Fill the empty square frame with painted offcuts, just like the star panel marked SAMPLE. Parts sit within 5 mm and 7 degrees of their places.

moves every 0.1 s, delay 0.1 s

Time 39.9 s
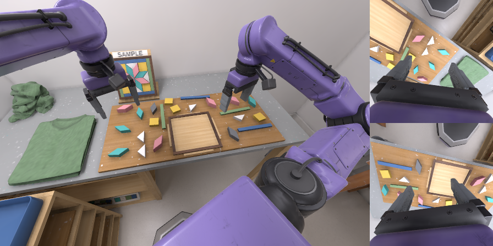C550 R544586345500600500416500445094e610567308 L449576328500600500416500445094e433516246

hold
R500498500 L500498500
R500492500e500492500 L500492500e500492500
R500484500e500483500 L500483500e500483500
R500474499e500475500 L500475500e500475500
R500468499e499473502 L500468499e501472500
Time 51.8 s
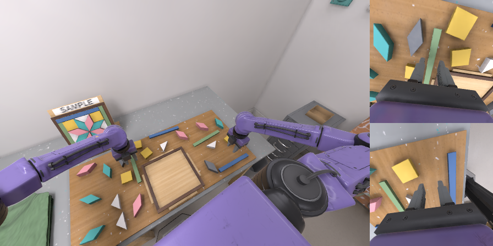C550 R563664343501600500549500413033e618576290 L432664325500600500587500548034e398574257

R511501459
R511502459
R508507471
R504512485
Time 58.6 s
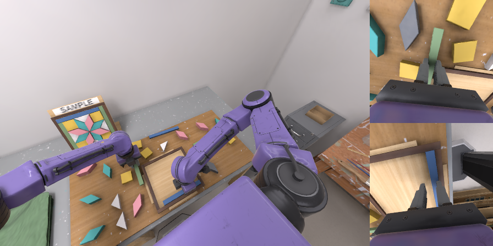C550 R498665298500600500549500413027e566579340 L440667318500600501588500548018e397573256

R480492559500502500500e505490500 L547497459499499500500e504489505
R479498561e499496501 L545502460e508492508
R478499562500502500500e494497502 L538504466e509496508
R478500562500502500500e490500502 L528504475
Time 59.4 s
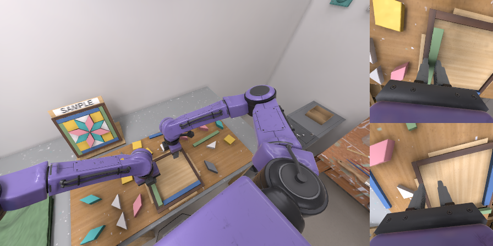C550 R484663336500600499545499411033e562578340 L461667300500600500587500549018e401570259

R478500561500502501500
R478501561501502501500e472508502
R479503560501502501500
R481505557501502500500
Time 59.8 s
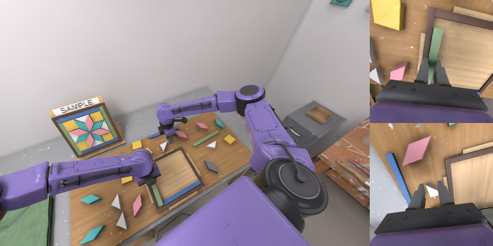C550 R477663357500600499543499410033e553578341 L461667300500600500587500549018e401570259

R484506548
R488505534501501500500
R493504520
R497502509
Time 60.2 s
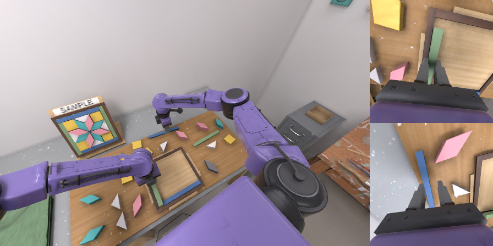C550 R471664374500600499541499409033e542581341 L461667300500600500587500549018e401570259

hold
hold
hold
R500505500501501500500 L500501501
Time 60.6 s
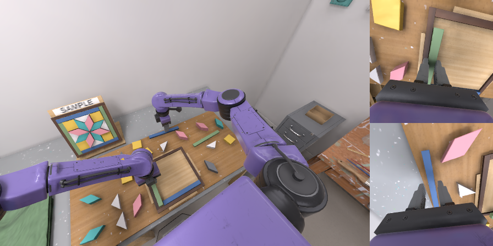C550 R470665377500600499541499409033e540582341 L461667300500600500587500549018e401570259

R500511500 L500503501
R501515500 L500506501
R500516500e497511498 L500509500
R500514500 L500510499501500500500
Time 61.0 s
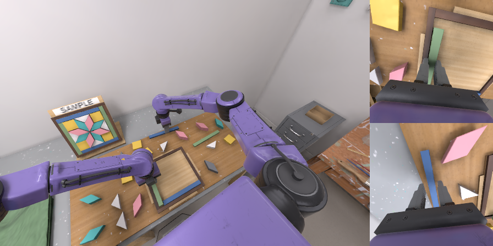C550 R470669377500600500540500408033e539584340 L461669300500600499587500549018e401571259

R500512500 L501509497
R500509500 L501506497
R500506500 L501503497
hold
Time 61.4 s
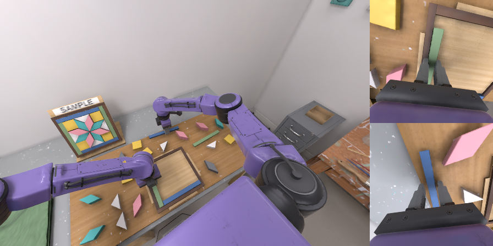C550 R470672377500600500540500408033e539586340 L461671299500600500587500549018e402572259

hold
hold
R500500500500500500467 L500500500500500500510
L500500500500500500509
hold
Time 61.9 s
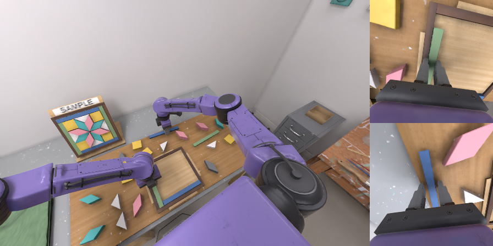C550 R470673377500600500540500409018e538586340 L461671299500600500587500549028e401572259

hold
R500496500 L498497500
R500489499 L495490501500501500500
R500481497 L485483503500502500500
R500475491 L469478507500503500500e479488482
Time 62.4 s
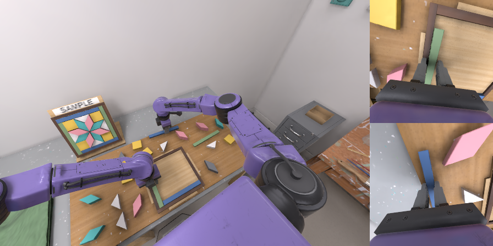C550 R470671377500600500540500408018e539585340 L460669299500600500588500548027e400570258

R501475480500499500500 L454480510500503500528e474490476
R502483463500498500500 L444487512500504500500e472496473
R503491449499497500500e522491502 L441495513500504500500e475501473
R503496441499496500500e520494501 L443500513500504500500
